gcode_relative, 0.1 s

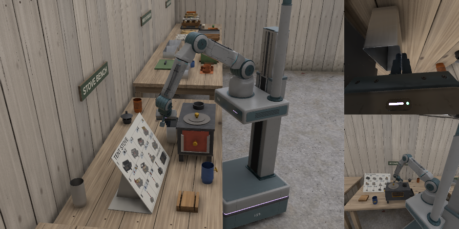R 523 -13 760, -27 -50 -82, 88 -48 0, 3. Base. Camera 1087 1587 1625, -31 -85 -43, -94 35 -2

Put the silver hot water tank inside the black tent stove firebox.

G91 G1 X-2.1 Y-8.7 Z13.4 A0.0 B0.0 C-1.2 S0.1
